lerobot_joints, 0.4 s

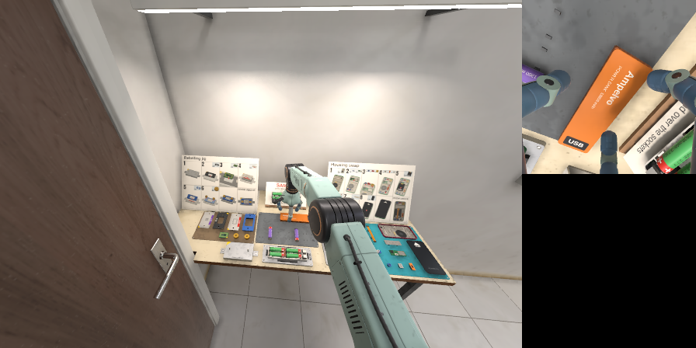R joints -7 65 41 -1 68 11, 676 88 54, 0 0 -100, 100 -6 0, 78, tips 0 -47 147, 41 23 146, -40 23 147. Torso joints 293. Base. Camera 59 213 737, 81 2 -58, 3 -100 0
{"j1.pos": -7.2, "j2.pos": 64.6, "j3.pos": 40.8, "j4.pos": -0.7, "j5.pos": 67.8, "j6.pos": 10.7, "grip.pos": 55, "thumb_x.pos": 0.0, "thumb_y.pos": -47.2, "thumb_z.pos": 146.8, "index_x.pos": 40.7, "index_y.pos": 23.1, "index_z.pos": 146.5, "middle_x.pos": -40.4, "middle_y.pos": 23.2, "middle_z.pos": 147.0, "t1.pos": 292.5, "forward.pos": 0.0, "left.pos": 0.0, "turn_left.pos": 0.0}

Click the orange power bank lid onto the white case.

{"j1.pos": -3.6, "j2.pos": 69.7, "j3.pos": 31.6, "j4.pos": -0.2, "j5.pos": 72.0, "j6.pos": 7.8, "grip.pos": 55, "thumb_x.pos": 0.0, "thumb_y.pos": -47.4, "thumb_z.pos": 146.8, "index_x.pos": 40.9, "index_y.pos": 23.1, "index_z.pos": 146.4, "middle_x.pos": -40.4, "middle_y.pos": 23.1, "middle_z.pos": 147.0, "t1.pos": 292.5, "forward.pos": 0.0, "left.pos": -0.1, "turn_left.pos": 0.0}
